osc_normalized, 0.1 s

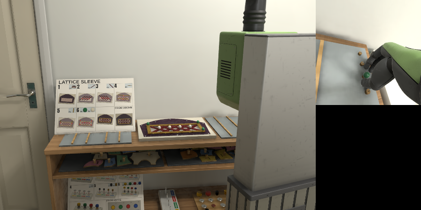R 592 -451 31, 2 -3 -100, 68 -73 4, 24, tips 15 28 124, 23 67 125, 7 66 125, -10 41 66. Base. Camera -686 570 548, 91 -32 -27, -34 -94 0

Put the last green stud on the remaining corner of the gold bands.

[0.001, -0.001, -0.004, 0.000, 0.000, 0.000, 0.50, 0.000, 0.000, 0.000, 0.000, 0.000, 0.000, 0.000, 0.000, 0.000, 0.000, 0.000, 0.000, 0.000, 0.000, 0.000]
